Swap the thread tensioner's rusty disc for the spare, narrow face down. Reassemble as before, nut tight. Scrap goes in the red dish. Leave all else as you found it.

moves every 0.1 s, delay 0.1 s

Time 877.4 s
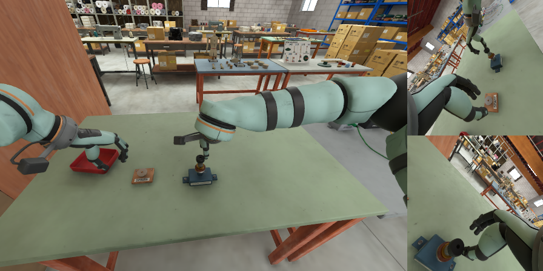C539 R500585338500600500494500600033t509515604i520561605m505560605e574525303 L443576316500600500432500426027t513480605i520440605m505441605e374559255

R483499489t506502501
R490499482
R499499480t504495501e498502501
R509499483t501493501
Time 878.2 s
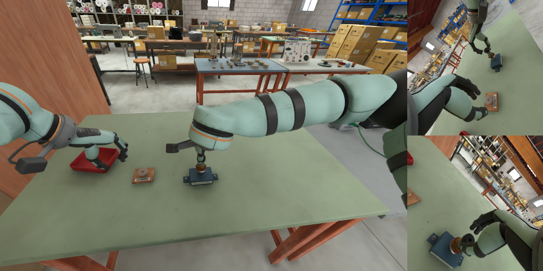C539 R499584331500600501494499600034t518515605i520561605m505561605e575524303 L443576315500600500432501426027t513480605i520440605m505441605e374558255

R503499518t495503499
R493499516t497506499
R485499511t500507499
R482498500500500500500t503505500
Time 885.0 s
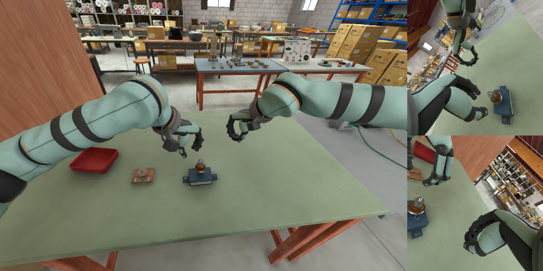C539 R526579346500600500447500585019t513524604i520555605m506555605e603529289 L490576327499600499432499427027t513480605i520440605m505441605e409558288

L514530502
L503525500
L499515498
L498507498
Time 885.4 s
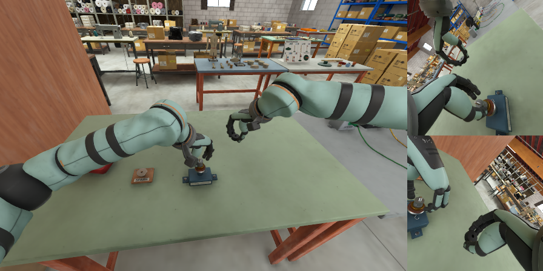C539 R526579346500600500447500585019t513524604i520555605m506555605e603529289 L498589329500600500432500427027t513480605i520440605m505441605e415565289

hold
hold
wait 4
R498497498 L498498499
hold
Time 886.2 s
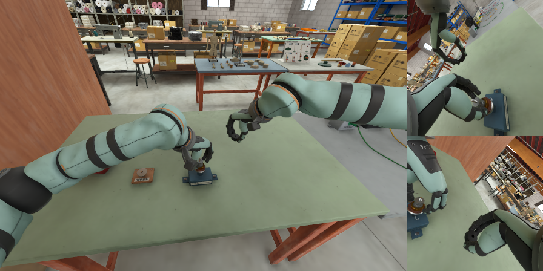C539 R526579346500600500447500585019t513524604i520555605m506555605e603529289 L498590329500600500432500427027t513480605i520440605m505441605e415567289

R498498498
hold
hold
Lt500497500i500502500m500503500
Lt500494500i500504500m500505500
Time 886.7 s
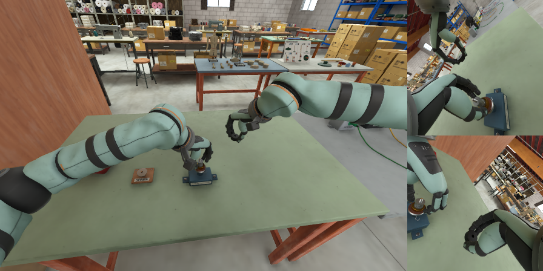C539 R525578346500600500447500585019t513524604i520555605m506555605e603529290 L498590329500600500432500427027t513480605i520440605m505441605e415567289

L499499498m500505500
Lt500495500i500504500m500505500
Lt500495500i500504500m500505500
Lt500495500i500504500m500505500
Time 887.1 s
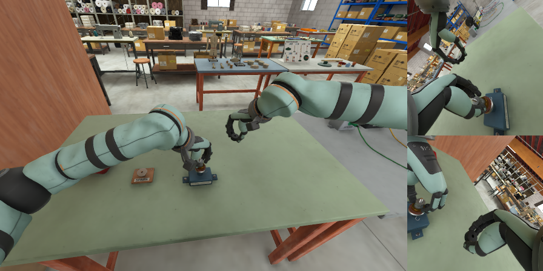C539 R525578346500600500447500585019t513524604i520555605m506555605e603529290 L498590329500600500432500427015t513474605i520445605m505447605e415567289

Lt500500499i500504501m500505500
Lt500501499i500504500m500500499
Li500505500m500500499
Li500506500
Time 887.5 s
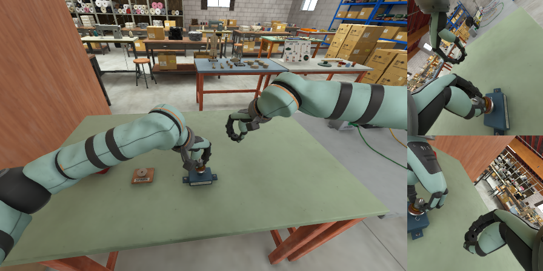C539 R525578346500600500447500585019t513524604i520555605m506555605e603529290 L498590329500600500432500427012t513475605i520449606m506450606e415567289

Lt500496499i500501499m500502499
Lt500492498i499502498m500504499
L499497499t501489497i499503498m499506498
L499493499t501492498m499504499
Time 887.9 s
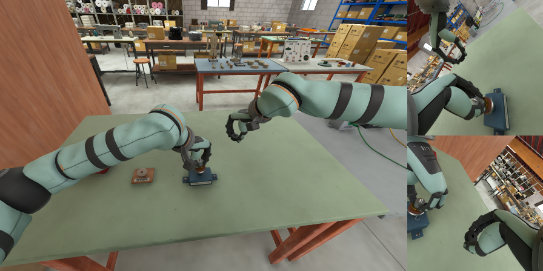C539 R525578346500600500447500585019t513524604i520555605m506555605e603529290 L498590329500600500432500427011t513474604i520451605m506450605e415567289

L500488498
L500482498m500503499
L499478499
L499480499
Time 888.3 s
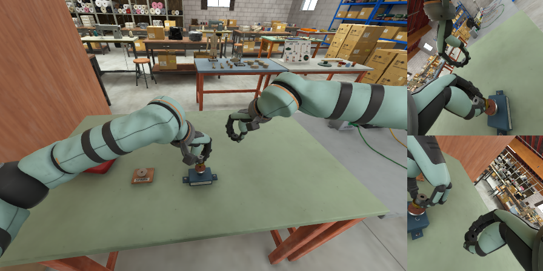C539 R525578346500600500447500585019t513524604i520555605m506555605e603529290 L498585329500600500432500427010t513473604i520451605m505451605e415564289

L500485499
L500491499
hold
hold
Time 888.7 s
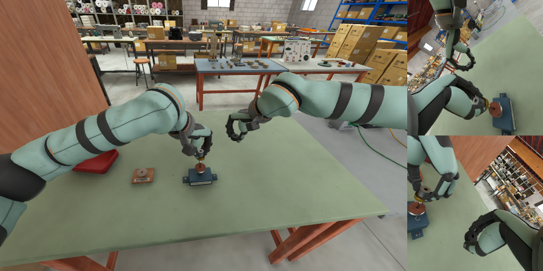C539 R525578346500600500447500585019t513524604i520555605m506555605e603529290 L498580329500600500432500427010t513474604i520451605m505451605e415560290

hold
L502495493
L506492486
L512493476
L518496466e510496503
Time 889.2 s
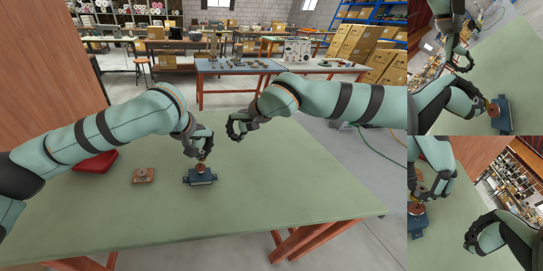C539 R525578346500600500447500585019t513524604i520555605m506555605e603529290 L499579326500600500432500427010t513474604i520451605m505451605e416558290

L521506462e512502504
L519517465t501492498i499505499m500505498e512508503
L512530476t501491497i499505498e508520500
L506539487t501490497e503530496
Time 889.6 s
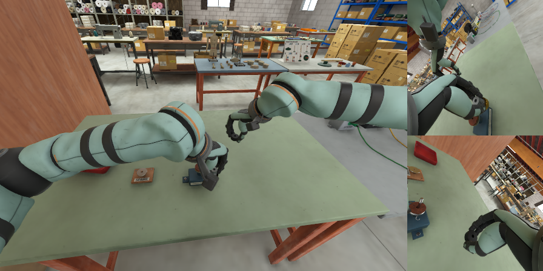C539 R525578346500600500447500585019t513524604i520555605m506555605e603529290 L508582312500600500432500427010t513474604i520451605m505451605e420558292

L502543494t501492498e500535494
L499540498t501493498i499503499m500504498e498533492
L499530498
L500518498
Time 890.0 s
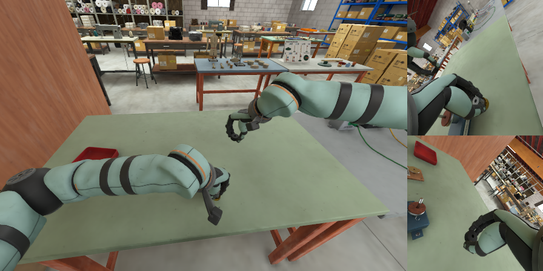C539 R525578346500600500447500585019t513524604i520555605m506555605e603529290 L510600308500600500432500427010t513474604i520451605m505451605e421571290

L499509499
L499503500
hold
L499499499
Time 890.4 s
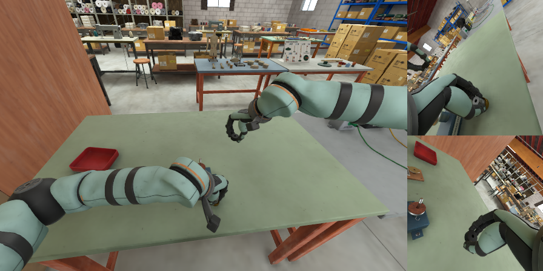C539 R525578346500600500447500585019t513524604i520555605m506555605e603529290 L510606309500600500432500427010t513474604i520451605m505451605e420576288

hold
hold
L500498499500499500500t500495499i500503499m500502499
Lt500498500i500501500m500501500
Lt500501500i500499500m500499500
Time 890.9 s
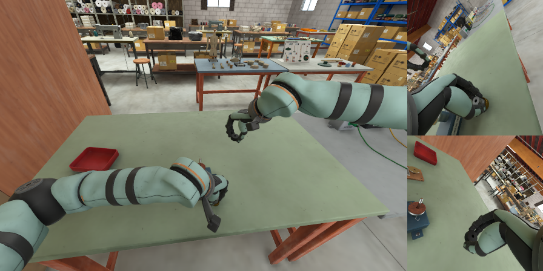C539 R525578346500600500447500585019t513524604i520555605m506555605e603529290 L510606309500600500432500426011t513474604i520451605m505451605e420576288

L499498498t500501500i500498500m500499500
L499494498t500502500i500498500m500498500
L499488499t500502500i500497500m500498500
L499475499t500505500i500493500m500493500
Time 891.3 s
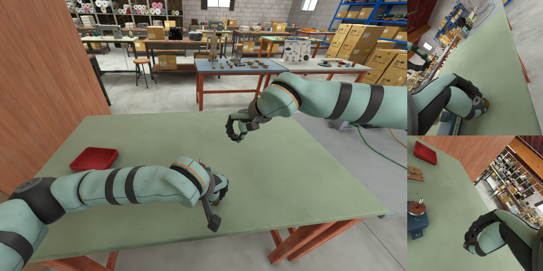C539 R525578346500600500447500585019t513524604i520555605m506555605e603529290 L510605308500600500432500426015t513476604i520449605m505449605e421575288

L499463499t500511500i500488500m500487500
Rt500511497m499494498 L498455501i500488500m500487500
L496451505
L490457515e495476502
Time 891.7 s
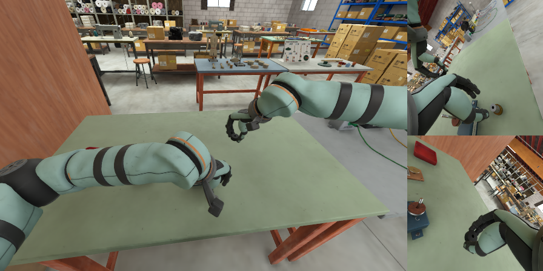C539 R525578346500600500447500585019t513524604i520555605m505555605e603529290 L509589309500600500432500426036t513486605i520436605m506436605e421564291

L483467527t500501500e491488499
L477482537e488500497
L476498540
L482520528
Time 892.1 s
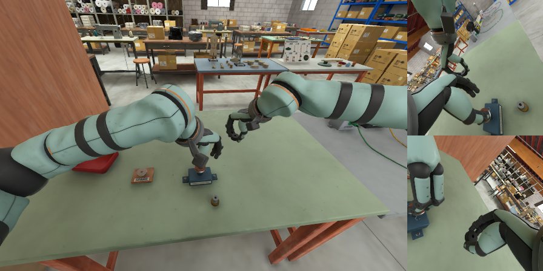C539 R525578346500600500447500585019t513524604i520555605m505555605e603529290 L501578322500600499432499426040t513487604i520434605m506434605e417557291

L490536513
L496535504
L499526500
L500515498
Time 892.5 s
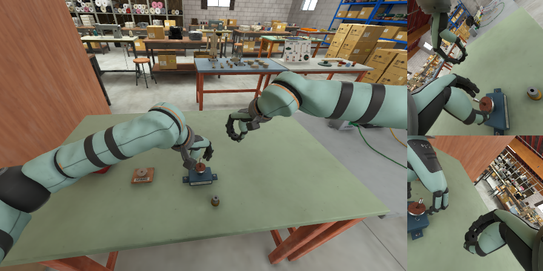C539 R525578346500600500447500585019t513524604i520555605m505555605e603529289 L498591329500600500432500426040t513487604i520434605m506434605e415567289

L500507498
hold
hold
hold
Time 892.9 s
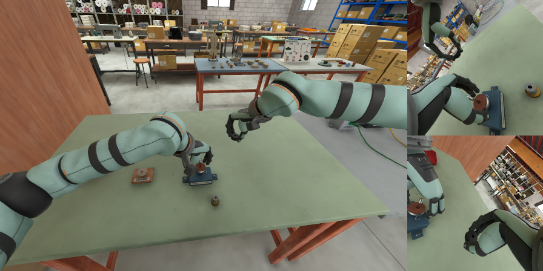C539 R525578346500600500447500585019t513524604i520555605m505555605e603529290 L498594328500600500432500426040t513487604i520434605m506434605e414570288

Lt500495500i500505500m500505500
hold
Lt500495500i500505500m500505500
Lt500495500i500505500m500505500
Lt500496500i500505500m500505500
Lt500501500i500505500m500501500
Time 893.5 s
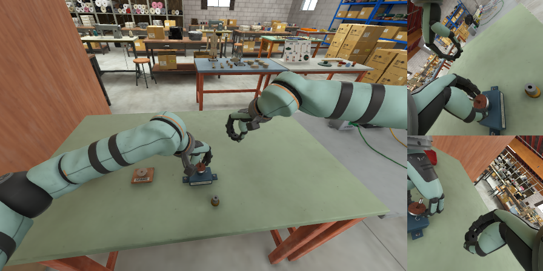C539 R525578346500600500447500585019t513524604i520555605m505555605e603529290 L498594328500600500432500426029t513482605i520441605m506440605e414570288

Lt500497499i500501499m500501499
Lt500496499
L499495499
L499489499t500496500i500501500m500502500
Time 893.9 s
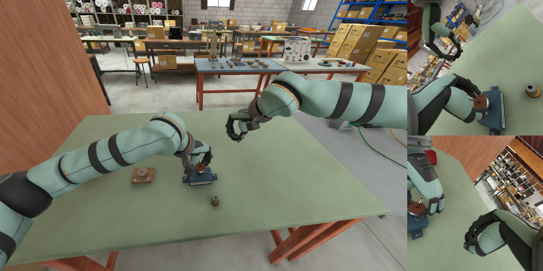C539 R525578346500600500447500585019t513524604i520555605m505555605e603529289 L498594328500600500432500426028t513482604i520441605m506440605e414570288

L500483499
L500477499
L499477499
L499480499
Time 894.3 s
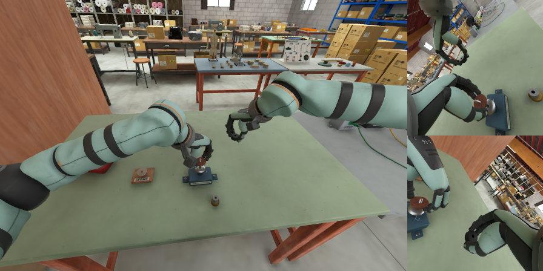C539 R525578346500600500447500585019t513524604i520555605m505555605e603529290 L498587329500600500432500426028t513482605i520441605m506440606e415565289

L499486498
hold
L500497499
hold
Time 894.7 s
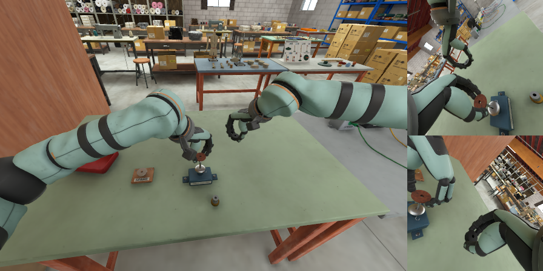C539 R525578346500600500447500585019t513524604i520555605m505555605e603529290 L498583329500600500432500426028t513482605i520441605m506440606e415561290

hold
L493494500
L484489501500501500500
L469490503500502500500e480503491
Ri499493498 L456494506500504500500
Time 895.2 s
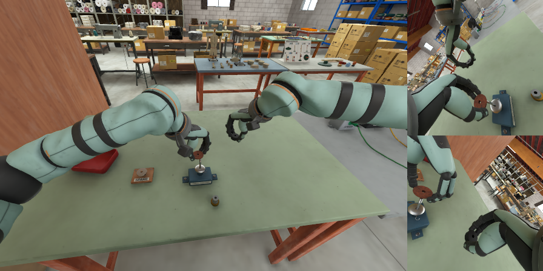C539 R525578346500600500447500585019t513524604i520555605m505555605e603529289 L495580329500600500432500427028t513482605i520441605m506440606e412560289

L448498507500505500500
L447499507500506500500
L447498507500506500500
L447498508500505500500
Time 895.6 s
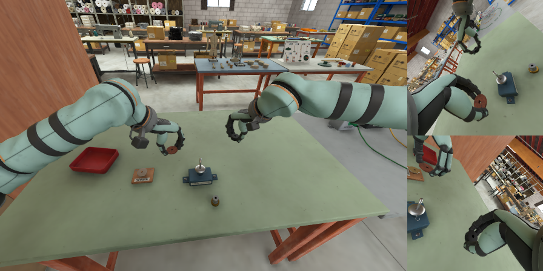C539 R525578346500600500447500585019t513524604i520555605m505555605e603529290 L474580332500600500427500432028t513482605i520441605m506440606e399563281

L448498508500505501500e479506482
L448499507500505501500t501496499i499502500m500503499
L448501507500505501500
L449503507500506500500
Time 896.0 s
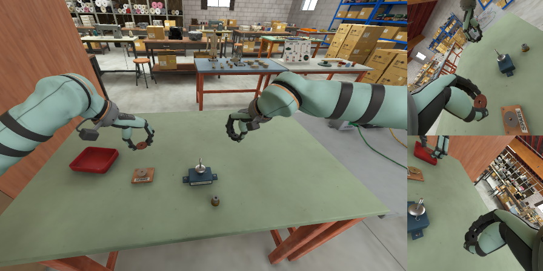C539 R525578346500600500447500585019t513524604i520555605m505555605e603529290 L451579336500600500421500438028t513482605i520441605m506441606e388565272

L449508507500506500500
L450512507500505501500
L451516507500505501500
L454520507500506501500
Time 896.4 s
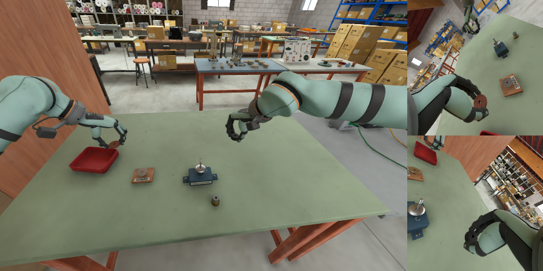C539 R525578346500600500447500585019t513524604i520555605m505555605e603529290 L428583340501600500416501445028t513482605i520441605m506441605e382566266

L457524506500505501500
L461525505500505501500
L471521504500504501500
L483513502
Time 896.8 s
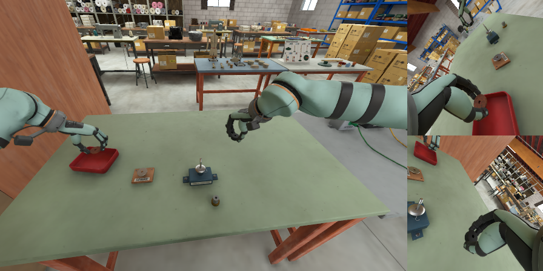C539 R525578346500600500447500585019t513524604i520555605m505555605e603529290 L408594343501600500412501452028t513482605i520441605m506441605e382569264

L493505500501501501500
L499500499
L501498499500500501500
hold
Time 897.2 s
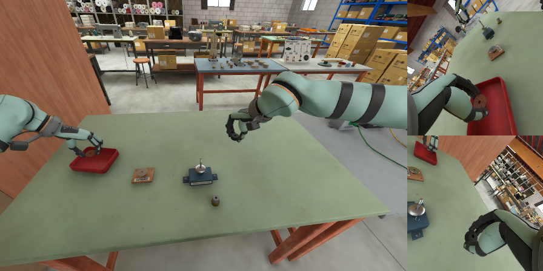C539 R525578346500600500447500585019t513524604i520555605m505555605e603529290 L403598343501600500411501454028t513482605i520441605m506441605e383571264

L501499499
L501504499
L500509499
L500515499
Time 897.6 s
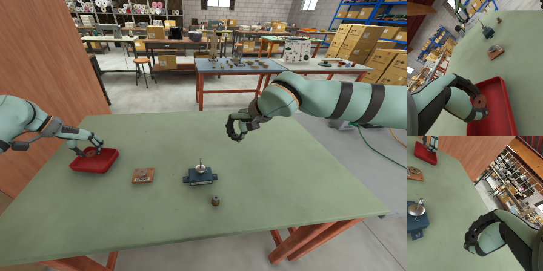C539 R525578346500600500447500585019t513524604i520555605m505555605e603529290 L403599344500600500411500454028t513482605i520441605m506441605e383571264

L501518499
L501514499
L500508498
Lt499496499
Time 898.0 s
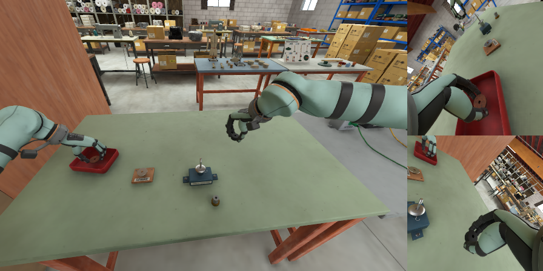C539 R525578346500600500447500585019t513524604i520555605m505555605e603529290 L403606344500600500411500454028t513482605i520441605m506441605e384575264

L501499499
hold
hold
hold
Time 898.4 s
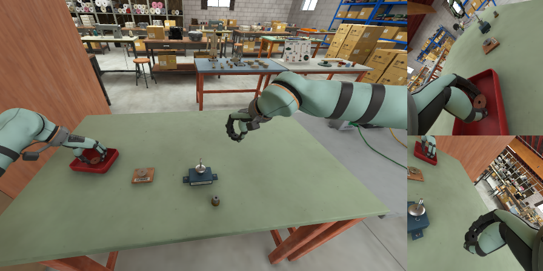C539 R525578346500600500447500585019t513524604i520555605m505555605e603529290 L403607344500600500411500454028t513482604i520441605m506441605e384575264

hold
hold
L502498499
hold
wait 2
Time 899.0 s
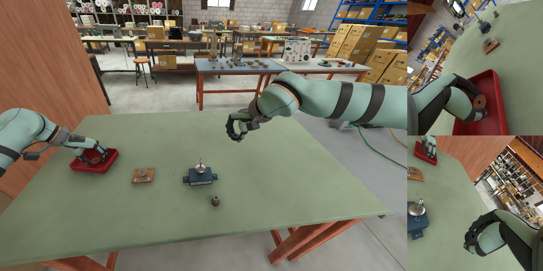C539 R525578346500600500447500585019t513524604i520555605m505555605e603529290 L404607344500600500411500454028t512482604i520441605m506441605e384575264

Lt500498500i500501500m500501500
Lt501500500i500501500m500501500
L501498498500499500500t500501500i500499500m500499500
L501496498t500502500i500498500m500498500
L500491499t500502500i500497500m500497500
